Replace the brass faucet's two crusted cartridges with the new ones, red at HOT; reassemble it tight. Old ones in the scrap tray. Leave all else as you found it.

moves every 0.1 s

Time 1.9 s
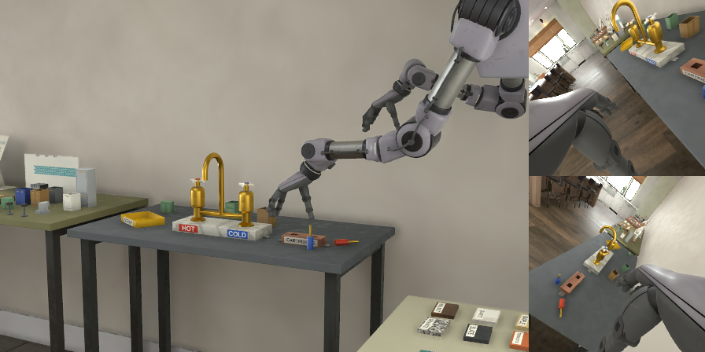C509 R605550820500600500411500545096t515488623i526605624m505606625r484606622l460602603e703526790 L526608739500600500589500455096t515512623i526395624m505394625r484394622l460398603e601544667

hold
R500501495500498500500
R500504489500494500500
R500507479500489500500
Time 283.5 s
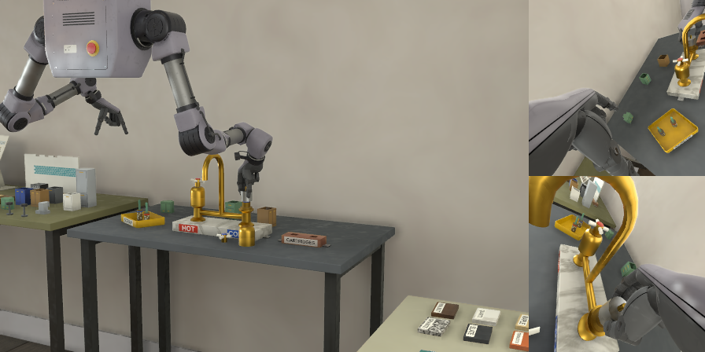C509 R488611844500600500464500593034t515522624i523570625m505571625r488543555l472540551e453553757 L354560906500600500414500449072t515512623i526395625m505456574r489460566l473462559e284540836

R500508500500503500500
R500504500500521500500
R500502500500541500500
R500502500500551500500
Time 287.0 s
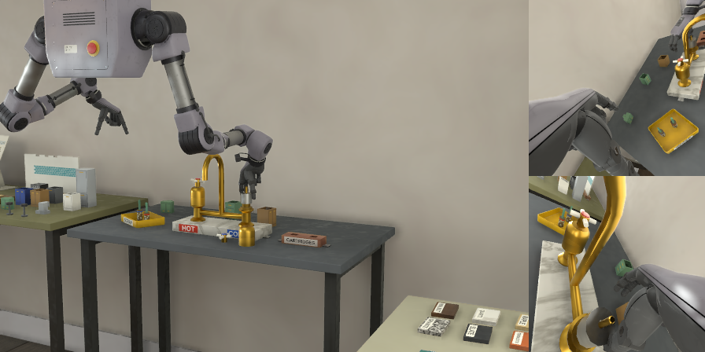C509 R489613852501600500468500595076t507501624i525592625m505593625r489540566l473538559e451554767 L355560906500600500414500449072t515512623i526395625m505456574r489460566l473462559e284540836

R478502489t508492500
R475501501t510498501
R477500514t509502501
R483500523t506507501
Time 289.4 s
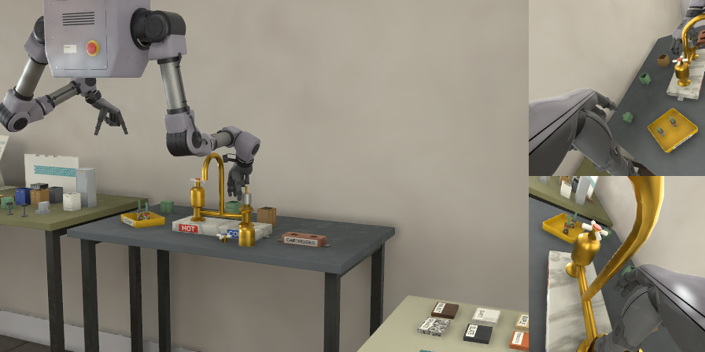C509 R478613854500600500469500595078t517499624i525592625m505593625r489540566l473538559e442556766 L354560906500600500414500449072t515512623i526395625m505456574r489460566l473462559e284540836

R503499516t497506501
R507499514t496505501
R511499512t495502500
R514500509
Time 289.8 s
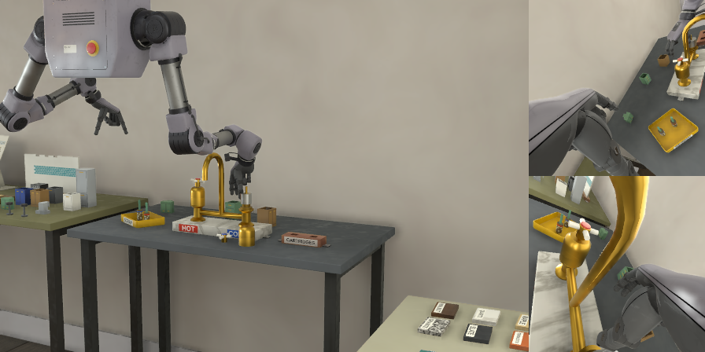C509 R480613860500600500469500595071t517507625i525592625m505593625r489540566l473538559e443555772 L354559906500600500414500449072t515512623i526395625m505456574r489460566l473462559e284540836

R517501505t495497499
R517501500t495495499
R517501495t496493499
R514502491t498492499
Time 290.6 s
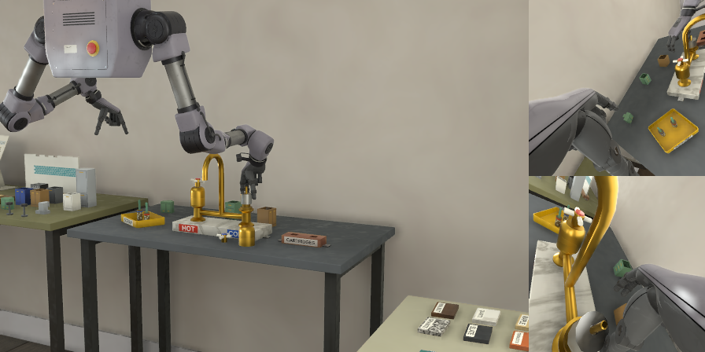C509 R490613855500600500468500595079t511498624i525592625m505593625r489540566l473538559e452553770 L354559906500600500414500449072t515512623i526395625m505456574r489460566l473462559e284540836

R495500472t505497500
R491500463500496500500t505499500
R493500473500477500500t502502500
R498500491500457500500t500504500
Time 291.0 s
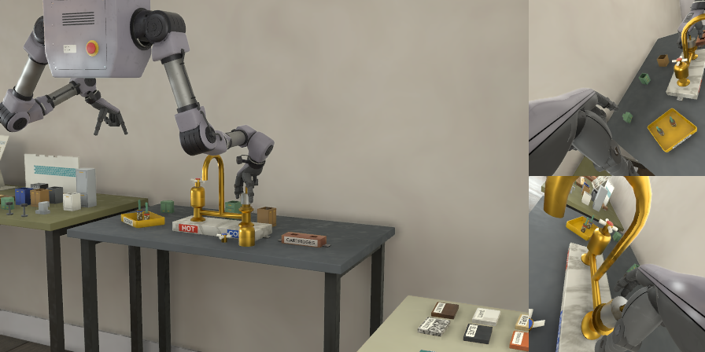C509 R487613843500600500455500589080t516497624i525592625m505593625r489540566l473538559e454553759 L354560905500600500414500449072t515512623i526395625m505456574r489460566l473462559e284540836

R503498503500448500500
R501499502499449501500
R500499501499467501500
R500498501500488501500
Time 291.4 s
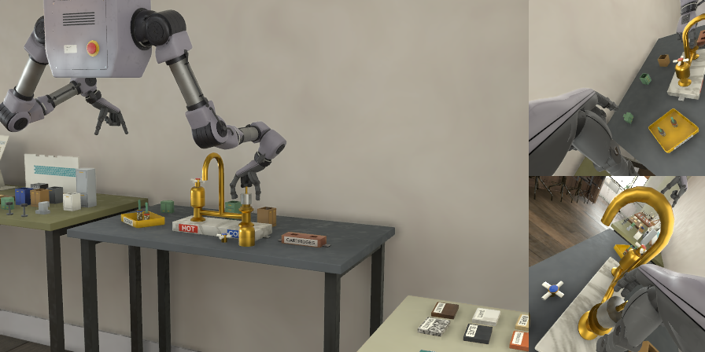C509 R488613844500600500409500542077t515500624i525592625m505593625r489540566l473538559e461550775 L354559906500600500414500449072t515512623i526395625m505456574r489460566l473462559e284540836

hold
hold
hold
hold
Rt500505500i500497500m500497500
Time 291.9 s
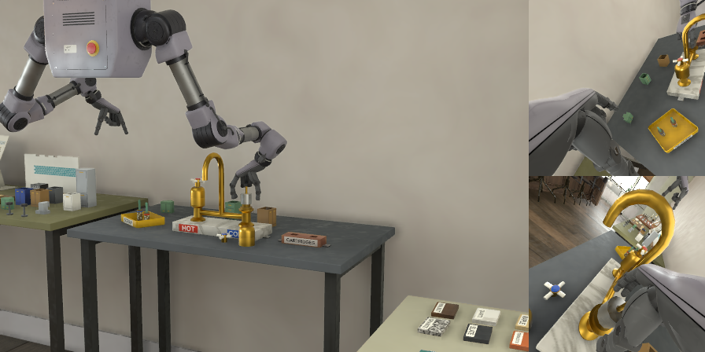C509 R488613844500600500409500541077t515500624i525592625m505593625r489540566l473538559e462549776 L354560906500600500414500449072t515512623i526395625m505456574r489460566l473462559e284540836

Rt500507500i500495500m500495500
Rt500507500m500495500
Rt500506500i500495500m500495500
Rt500506500i500495500m500495500
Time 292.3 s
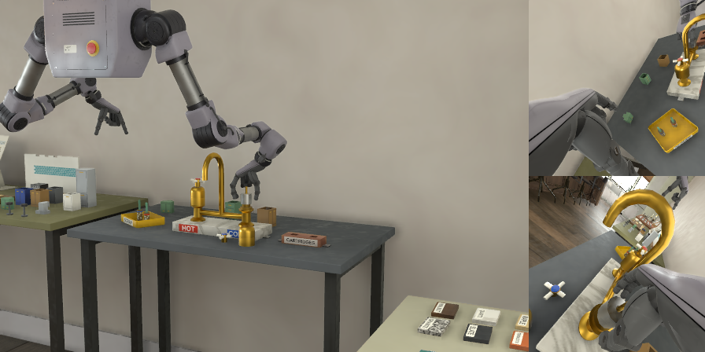C509 R488613844500600500409500541064t515508624i524587625m505587625r489540566l473538559e462549776 L354560906500600500414500449072t515512623i526395625m505456574r489460566l473462559e284540836

Rt500505500i500495500m500495500
Rt500505500i500495500m500495500
Rt500504500i500495500m500495500
Rt500504500i500495500m500495500
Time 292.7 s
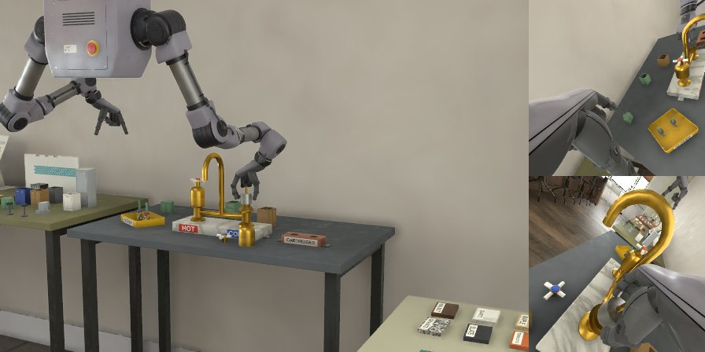C509 R488613844500600500409500541052t515514624i524581625m505581625r489540566l473538559e462549776 L354560906500600500414500449072t515512623i526395625m505456574r489460566l473462559e284540836

Rt500504500i500495500m500495500
Ri500495500m500495500
Rt500504500i500495500m500495500
Ri500495500m500495500
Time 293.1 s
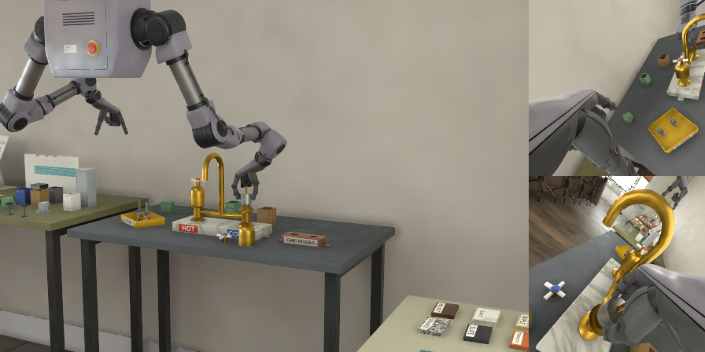C509 R488613844500600500409500541043t515517624i523575625m505576625r489540566l473538559e462549776 L354560906500600500414500449072t515512623i526395625m505456574r489460566l473462559e284540836

Rt500504500i500495500m500495500
Rt500499500i500495500m500495500
Ri500499500m500499500
Rt501517497i499492498m500493497r500500499l500500499
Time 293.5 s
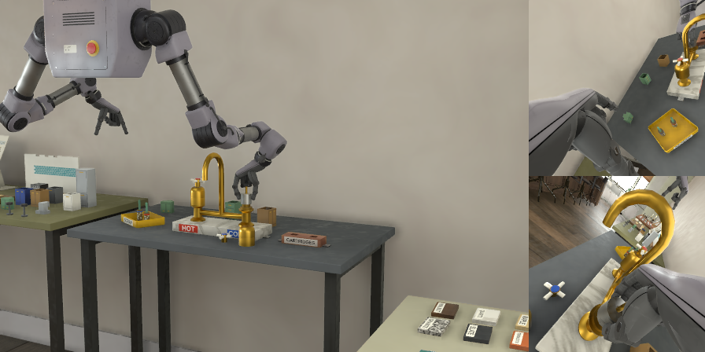C509 R487613844500600500409500541038t515517624i523571626m505571626r489540566l473538559e462549776 L354560906500600500414500449072t515512623i526395625m505456574r489460566l473462559e284540836

Rt503535490i499485496m500485494r500500497l500500497
Rt504545482i498478492m500479490
Ri498478492m500479491r500500497
Rt505544481i498476491m500477490r500500497l500500498
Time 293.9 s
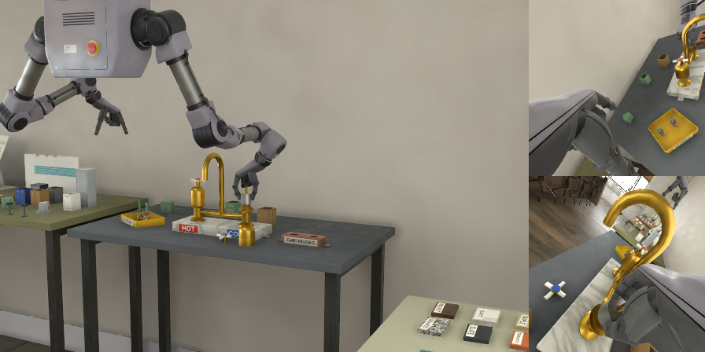C509 R488613843500600500409500542033t515522624i522569625m505570625r489540563l473538556e462549776 L354560906500600500414500449072t515512623i526395625m505456574r489460566l473462559e284540836

Ri498476492l500500498
R500500501500511500500r500500497l500500498
R500500501500531500500l500501498
R500500501500544500500r500501497l500501498
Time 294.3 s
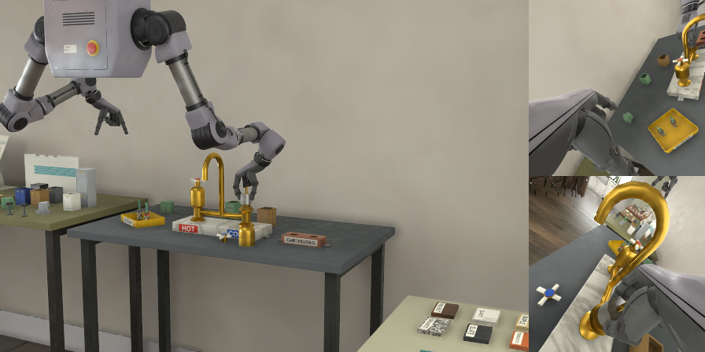C509 R488613843500600500415500553033t515522624i522569625m505570625r489540560l473538554e460551770 L354560906500600500414500449072t515512623i526395625m505456574r489460566l473462559e284540836

R500500501501548500500
R500500500501538500500r500501498l500501498
R500500500501519500500
R501500501m500476490r500501499
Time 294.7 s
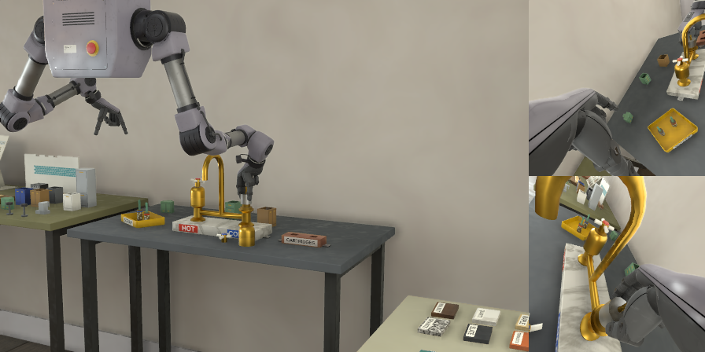C509 R487613843499600500459500591033t511522624i522568625m505571625r488541557l472539552e454553758 L354560906500600500414500449072t515512623i526395625m505456574r489460566l473462559e284540836

hold
hold
R501500501500520499500t511544481r500501499l500501499
R501500501500539499500
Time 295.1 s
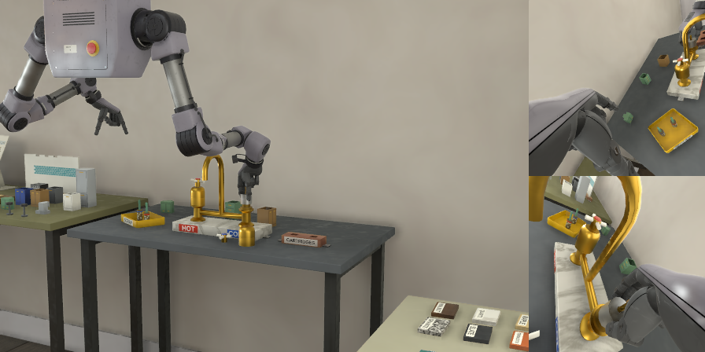C509 R487613844500600500478500598033t510522624i522568625m505571625r488543556l472540551e451554756 L354560906500600500414500449072t515512623i526395625m505456574r489460566l473462559e284540836

R501500500500547500500
R502500500500545500500t514544481
R502500500500529499500
R503499499t520544480
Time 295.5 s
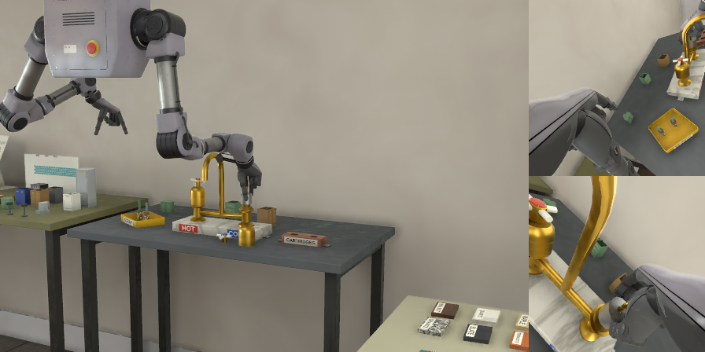C509 R487613844500600500527500596032t506522623i522568625m505570625r488543556l472540550e436556755 L354559906500600500414500449072t515512623i526395625m505456574r489460566l473462559e284540836

hold
Rt521544480
R500500499500502500500t516535489i498482495m500482493
R500500499t506512498i499494499m500494498
Rt499500500i500500499m500501500
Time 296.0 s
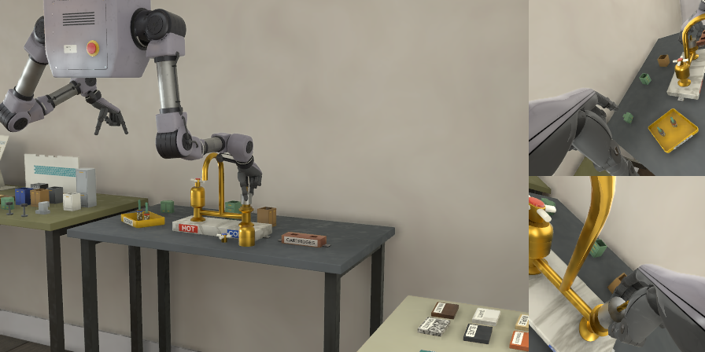C509 R488613844500600501527499596032t507522624i522569625m505570625r488543556l472540550e436556755 L354559906500600500414500449072t515512623i526395625m505456574r489460566l473462559e284540836

Rt499500500i500500499
Rt500499500i500500499
Ri500500501m500500499
Rt501497499i500502500m500502499
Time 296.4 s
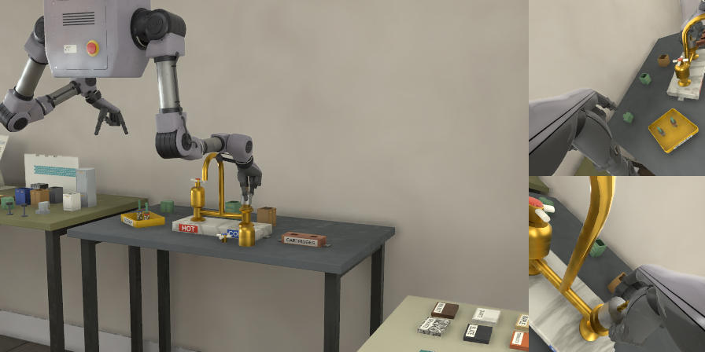C509 R488613844500600501528499596037t505520624i523571625m505572625r488543556l472540550e435556755 L354559906500600500414500449072t515512623i526395625m505456574r489460566l473462559e284540836

Rt504493500i501506500m500506500r500499503l500499502
Rt506493500i501511499m500510500r500498506l501498505
Rt507495501i501509500r500497507l501498506
Rt505499501i500504500m500503500r500498506l500498505
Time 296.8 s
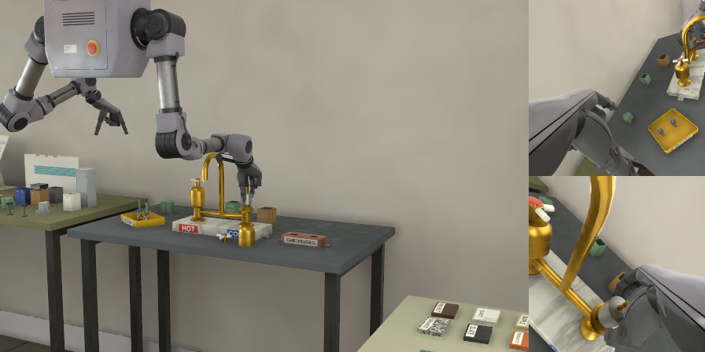C509 R488613844500600500529500596053t511513624i524581625m505582625r489541561l473538555e435556755 L354560906500600500414500449072t515512623i526395625m505456574r489460566l473462559e284540836

Ri500499500m500499500r500499504l500499504
R500500500500497500500t502501500i500498500m500498500r500500503
R500500500499480500500m500498500l500500502
R501500500499462500500
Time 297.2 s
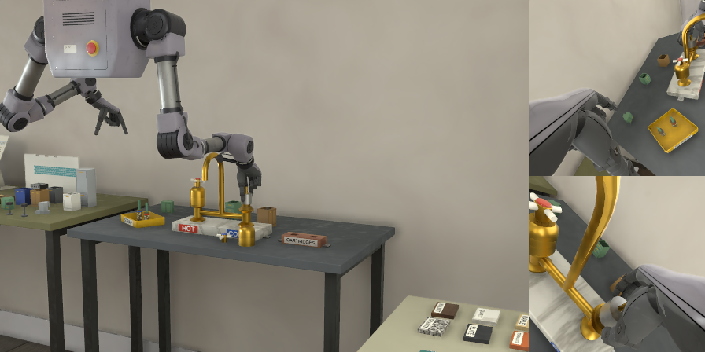C509 R487613844500600500517500599052t515514624i524580625m505580625r489540566l473537559e439556754 L354560906500600500414500449072t515512623i526395625m505456574r489460566l473462559e284540836

R502499500500454500500
R501499500500452500500
R500500500500452501500
R500500501500452501500
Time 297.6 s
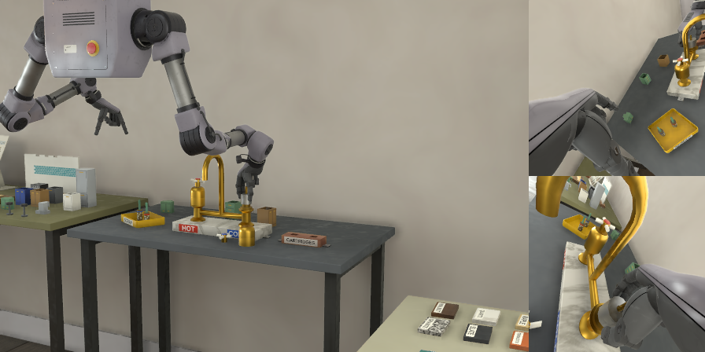C509 R488613844501600500450501586051t515514624i523580625m505580625r489540566l473537559e455553760 L354560906500600500414500449072t515512623i526395625m505456574r489460566l473462559e284540836

R500499500500452501500
R500499500500455501500
R500499500500472501500
R499499500499490501500
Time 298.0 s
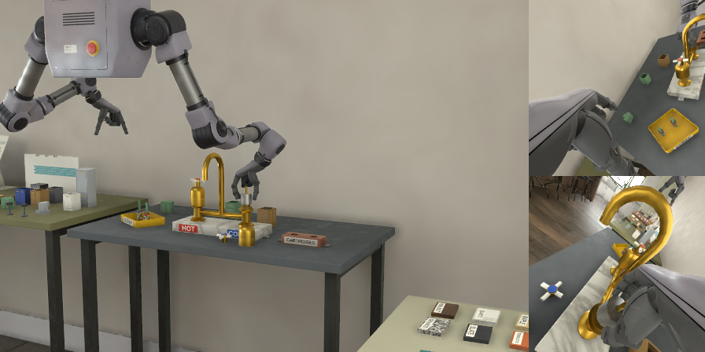C509 R488613844501600501411500546051t515514624i523580625m505580625r489540566l473537560e462550775 L354559906500600500414500449072t515512623i526395625m505456574r489460566l473462559e284540836

R499500499
hold
Rt500501500i500499500m500499500
Rt500505500i500495500m500495500
